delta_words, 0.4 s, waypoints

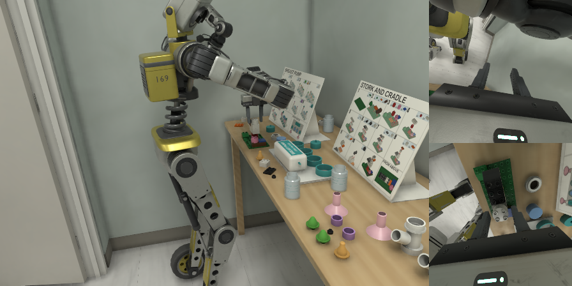R 147 437 1394, 0 100 0, 99 0 12, 46. L -85 200 1487, -59 78 20, -22 -39 89, 46. Base. Camera 552, -3 36 93, 100 9 0

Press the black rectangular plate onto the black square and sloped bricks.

R left 17 up 58 near 22 cw 2 open 8 L right 0 B500500500
